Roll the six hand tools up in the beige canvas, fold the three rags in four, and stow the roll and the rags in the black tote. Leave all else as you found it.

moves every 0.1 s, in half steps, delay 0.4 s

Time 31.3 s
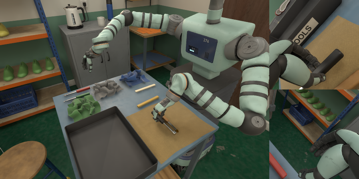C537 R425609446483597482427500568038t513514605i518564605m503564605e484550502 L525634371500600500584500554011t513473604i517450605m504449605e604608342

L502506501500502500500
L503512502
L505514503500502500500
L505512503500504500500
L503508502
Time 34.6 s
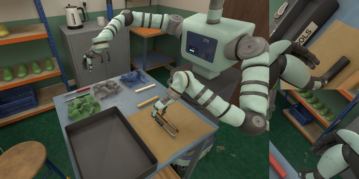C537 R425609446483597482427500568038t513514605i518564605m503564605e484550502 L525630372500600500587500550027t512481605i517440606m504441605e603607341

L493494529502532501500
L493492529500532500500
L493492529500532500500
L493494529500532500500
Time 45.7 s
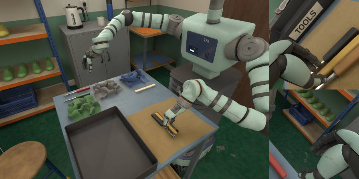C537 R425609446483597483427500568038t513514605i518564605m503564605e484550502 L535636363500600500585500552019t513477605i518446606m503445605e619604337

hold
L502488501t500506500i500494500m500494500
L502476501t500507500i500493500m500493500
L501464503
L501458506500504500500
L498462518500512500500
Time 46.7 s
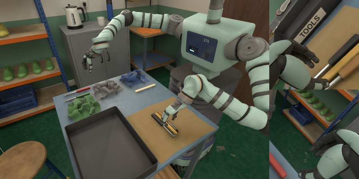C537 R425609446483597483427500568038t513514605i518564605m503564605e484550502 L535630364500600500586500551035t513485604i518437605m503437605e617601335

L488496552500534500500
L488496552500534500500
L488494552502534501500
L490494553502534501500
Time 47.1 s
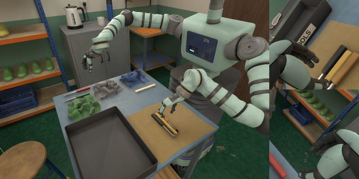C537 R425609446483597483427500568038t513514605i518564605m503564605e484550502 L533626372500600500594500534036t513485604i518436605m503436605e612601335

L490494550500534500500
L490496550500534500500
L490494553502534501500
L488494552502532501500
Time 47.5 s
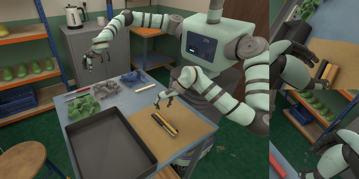C537 R425609446483597483427500568038t513514605i518564605m503564605e484550502 L530626384500600500600500508036t513485604i518436605m503436605e607602337

L488494552500532500500
L491494551500534500500e466508521
L490494550502534501500
L490496550502534501500
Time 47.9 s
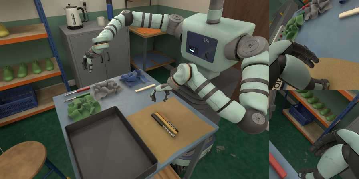C537 R425609446483597483427500568038t513514605i518564605m503564605e484550502 L528625395500600500598500482036t513485604i518436605m503436605e600603340

L490496553500534500500
L489498555500532500500
L485500557500532500500
L484506563500532500500
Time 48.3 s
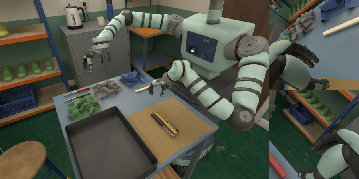C537 R425609446484597483427500568038t513514605i518564605m503564605e484550502 L525624407500600500591500458036t513485604i518436605m503436605e592604344

L481510568502532501500
L481512568502530501500e461512551
L483514565502528501500e465512551
L486512555502524501500e469508545
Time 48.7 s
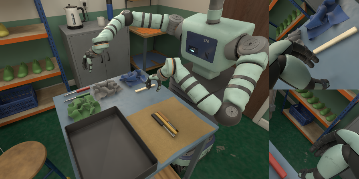C537 R425609446483597483427500568038t513514605i518564605m503564605e484550502 L521625419500600499577499436036t513485604i518436605m503436605e583603350

L488508545500518500500e475504536
L491504532500514500500
L496502521501510503500
L499500509
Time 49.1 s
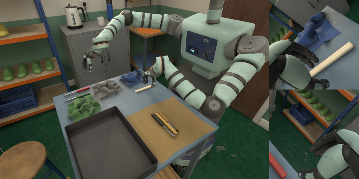C537 R425609446484597482427500568038t513514605i518564605m503564605e484550502 L517628434500600500560500420036t513485604i518436605m503436605e574605360

L502498501500500500500
hold
hold
hold
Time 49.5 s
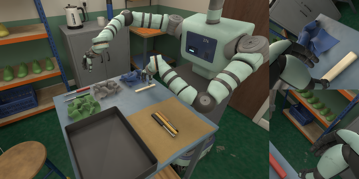C537 R425609446484597482427500568038t513514605i518564605m503564605e484550502 L514630441500600500550500413036t513485604i518436605m503436605e569605367

hold
hold
L504496498
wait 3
L503504499
L503512499
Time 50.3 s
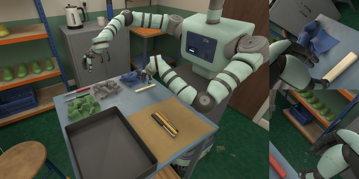C537 R425609446484597482427500568038t513514605i518564605m503564605e484550502 L514630441500600500550500413036t513485604i518436605m503436605e569605367

L503518499
L503522499
L503522499
L503522499
L503518499
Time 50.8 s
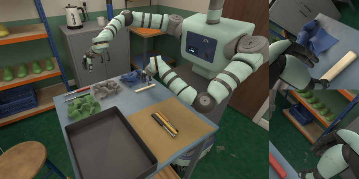C537 R425609446484597482427500568038t513514605i518564605m503564605e484550502 L514632441500600500550500413036t513485604i518436605m503436605e570607367

L503512499
hold
hold
hold
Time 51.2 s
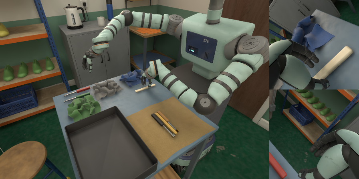C537 R425609446484597482427500568038t513514605i518564605m503564605e484550502 L514637441500600500550500413036t513485604i518436605m503436605e572609368

Lt500495500i500505500m500505500
hold
Lt500495500m500505500
Lt500496500i500504500m500505500
Lt500497500i500504500m500505500
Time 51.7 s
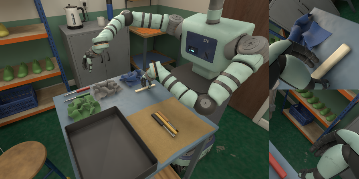C537 R425609446484597482427500568038t513514605i518564605m503564605e484550502 L514639441500600500550500413036t513485604i518436605m503436605e573610368

Lt500497500i500504500m500505500
Lt500496500i500504500m500505500
Li500504500m500505500
Lt499496500i500504500m500505500
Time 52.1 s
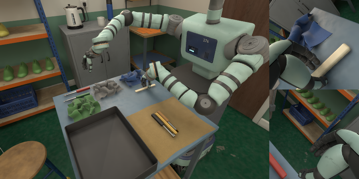C537 R425609446484597482427500568038t513514605i518564605m503564605e484550502 L514639441500600500550500413025t513480604i518442605m503443605e573610368

Lt499501500i500505500m500500499
Lt500499500i499500500m501502499
Lt501491498i499504499m501504499
Lt501483495i499508497m500506498
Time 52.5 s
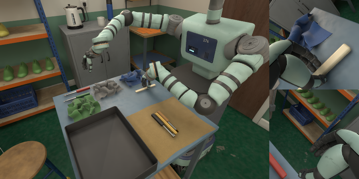C537 R425609446484597482427500568038t513514605i518564605m503564605e484550502 L514639441500600500550500413016t513476604i518447605m503448606e573610368

Lt502479493i500511496m500507497
Lt502481493
Lt502481494i499512496m501508497
hold
hold
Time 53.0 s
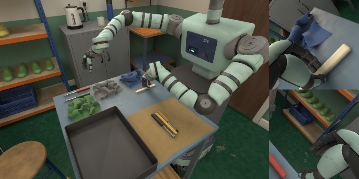C537 R425609446484597482427500568038t513514605i518564605m503564605e484550502 L514639441500600500550500413013t513475605i517449605m504449606e572610368

hold
L503490499
L504478498
L504466493t501481493i500512495m500508496
L506458490502498501500t502482493m500507497
L509458482500492500500t502482493
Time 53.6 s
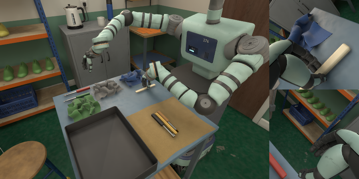C537 R425609446484597482427500568038t513514605i518564605m503564605e484550502 L514639441500600500550500413012t513475605i517450605m504450606e572610368

L511462471500484500500
L514474464500476500500e520498472
L517484459500470500500
L518488457500466500500
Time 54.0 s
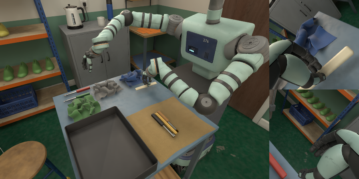C537 R425609446484597482427500568038t513514605i518564605m503564605e484550502 L515632440500600500551500414007t513472604i517454604m504452605e571607366

L517488454500466500500
L516490456500468500500
L516490456500468500500
L516488456500466500500
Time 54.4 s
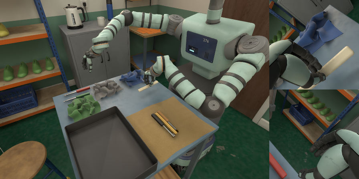C537 R425609446484597482427500568038t513514605i518564605m503564605e484550502 L517627431500600500567500426006t513472604i517454604m504452605e575605360

L518488457500466500500
L518488457498468499500
L516488456498468499500
L514490455500468500500e525500483
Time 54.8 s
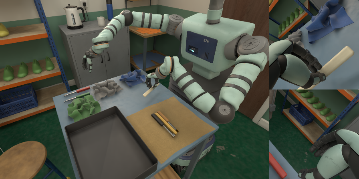C537 R425609446484597482427500568038t513514605i518564605m503564605e484550502 L521625420500600501586501448006t513472604i517454604m504452605e583605351

L517492454500468500500
L516494453498468499500
L514498452498466499500
L514500452500466500500
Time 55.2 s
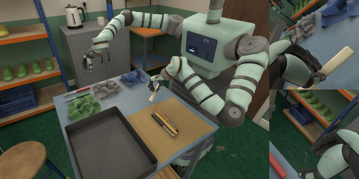C537 R425609446484597482427500568038t513514605i518564605m503564605e484550502 L524623411500600500595501468006t513472604i517454604m504452605e586603347

L515498450500468500500
L515498450498468499500
L514500452498466499500
L514500452500466500500
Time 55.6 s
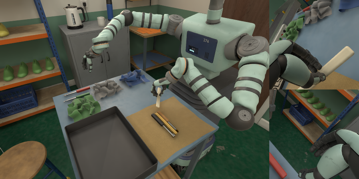C537 R425609446484597482427500568038t513514605i518564605m503564605e484550502 L527623401500600500600500494006t513472604i517454604m504452605e592603343

L515498450500468500500
L515498450498468499500
L514500452498468499500
L513502456500470500500
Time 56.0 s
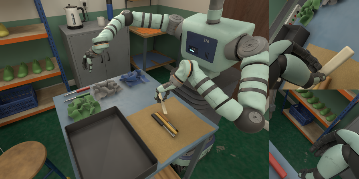C537 R425609446484597482427500568038t513514605i518564605m503564605e484550502 L530623390500600500598500519006t513472604i517454604m504452605e598601340

L512506463500474500500
L510518473497482501500e519514503
L507528485
L504524493500498500500
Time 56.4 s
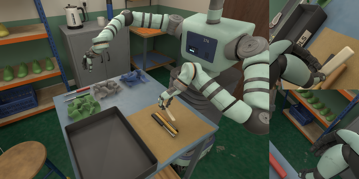C537 R425609446484597482427500568038t513514605i518564605m503564605e484550502 L533624378500600501589500545006t513472604i517454604m504452605e605599336

L504518498
hold
L503500499
hold
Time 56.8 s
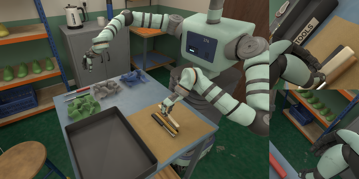C537 R425609446483597482427500568038t513514605i518564605m503564605e484550502 L534629373500600500585500552006t513472604i517454604m504452605e609602337

hold
hold
hold
L501496503
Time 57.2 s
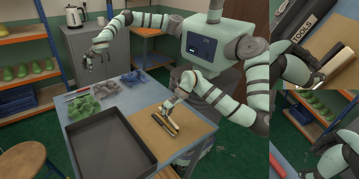C537 R425609446484597483427500568038t513514605i518564605m503564605e484550502 L534631373500600500585500552006t513472604i517454604m504452605e610603337

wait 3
L501502503500496500500
L501508503500494500500
L502510501500494500500
L500510500500492500500
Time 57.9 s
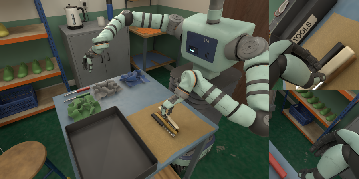C537 R425609446483597482427500568038t513514605i518564605m503564605e484550502 L534631373500600500585500552006t513472604i517454604m504452605e610603337

L500508500499492502500
L502506501499494502500
L502504501500496500500
hold
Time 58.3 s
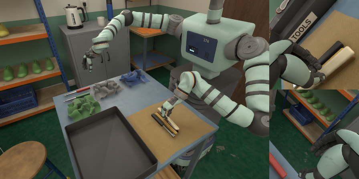C537 R425609446483597483427500568038t513514605i518564605m503564605e484550502 L534634373500600500582500557006t513472604i517454604m504452605e609605338

hold
hold
L503500502t502484494i500507497m500506498
Lt501493497i500499499m500499499
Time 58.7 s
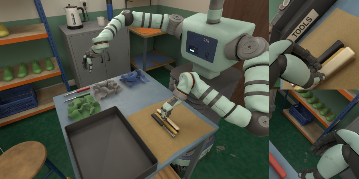C537 R425609446483597482427500568038t513514605i518564605m503564605e484550502 L533635373500600500581500559006t513472604i517454604m504452605e609606339

Lt500505500i500490501m499491500
Lt500510500i500486501m500489500
Lt500512501i500488501m500489500
Lt500510501i500494501m500494501
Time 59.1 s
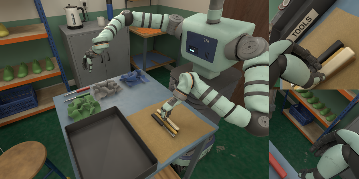C537 R425609446484597482427500568038t513514605i518564605m503564605e484550502 L533635373500600500581500559007t513472604i517454604m504452605e609606339

Lt500503500
hold
Lt500499500
hold
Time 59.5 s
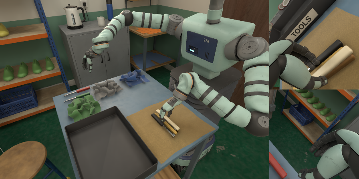C537 R425609446484597483427500568038t513514605i518564605m503564605e484550502 L534635373500600500581500559028t513481604i517440605m504440605e609606339

hold
R501502498500504500500 L502488501500502500500
R498508496500506500500 L502476501500504500500
R494514491500510500500 L503464499500504500500
R490520489500514500500 L503454499500506500500
R489524488500516500500 L507448493500512500500
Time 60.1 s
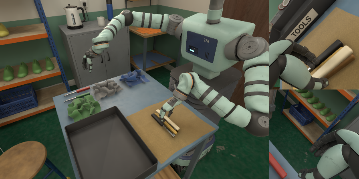C537 R425609446483597483427500568038t513514605i518564605m503564605e484550502 L534635373500600500581500559031t513483604i517439606m504439606e609606339

R487526487499516502500 L515446484500518500500
R487522487499514502500e502520452 L528452470500524500500
R489516488500510500500e506514454 L541462457500528500500
R489510488502508501500 L548466450500530500500
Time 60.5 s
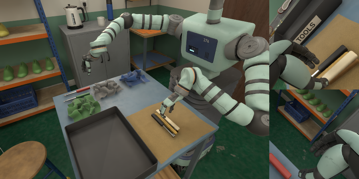C537 R423614443483597484433500575038t513514605i518564605m503564605e484553497 L534627373500600500583500555031t513482604i517439606m504439606e607602337

R489510491501506503500 L549468448500532500500
R488514493499506502500 L548472447500532500500e591462494
R486514491499506502500 L548472447500532500500e589462502
R486514491500506500500 L547472449498532499500e582458505
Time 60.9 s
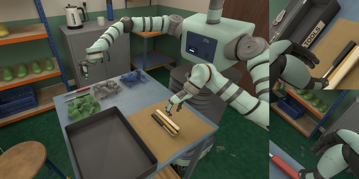C537 R419619440481597486442500581038t513514605i518564605m503564605e485557486 L542617364500600500593500535031t513482604i517439606m504439606e623591330

R488512493500506500500 L548470447498532499500e572460510
R493512493 L548472447500528500500e564470515
R494512494499502502500 L549474448500526500500e555482518
R497512498 L552476448498522499500e545494519
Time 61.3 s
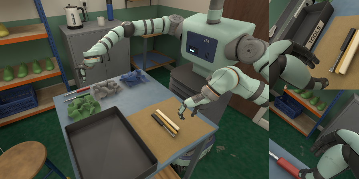C537 R416623438480597487445500583038t513514605i518564605m503564605e486561480 L551612353500600500599500515031t513482604i517439606m504439606e639584329

R499512502 L552480448498518499500
R501512503 L549484448498516499500
R501510503500502500500 L547484452498514499500
R501508503 L542486460498512499500
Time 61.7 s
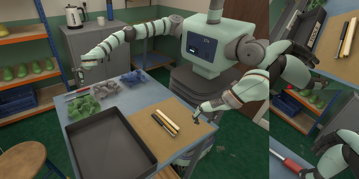C537 R414626436480597487447500585038t513514605i518564605m503564605e488566473 L562606341500600501600500493031t513482604i517439606m504439606e655577332

R501504503 L534490469498508499500
R503502502 L523492479498506499500
R502502504 L516494486
hold
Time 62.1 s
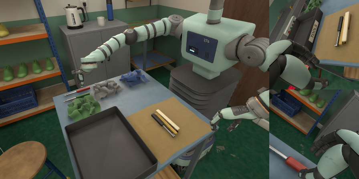C537 R413629436480597488448500586038t513514605i518564605m503564605e490569470 L572603330499600500598501482031t513482604i517439606m504439606e663578337

L503496502
L501496503500502500500
hold
hold
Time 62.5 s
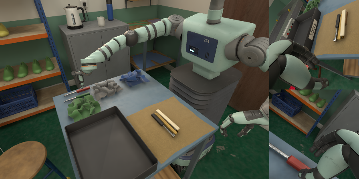C537 R413630436480597488448500585038t513514605i518564605m503564605e490571468 L577602325499600500598501478031t513482604i517439606m504439606e666579338

hold
hold
R503496507 L502496504
R504496509
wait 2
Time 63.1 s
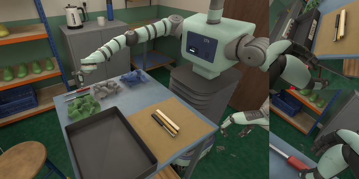C537 R413630436479597488448500586038t513514605i518564605m503564605e491571468 L577602325499600500597501477031t513482604i517439606m504439606e665579338

hold
R505504503 L501496503
R503512502
R503518502
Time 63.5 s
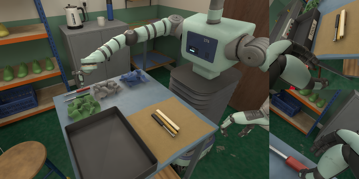C537 R413630436479597488448500586038t513514605i518564605m503564605e490570470 L577602325499600500597501477031t513482604i517439606m504439606e666579338

R503520502
R503522502
R503522502
R505518503
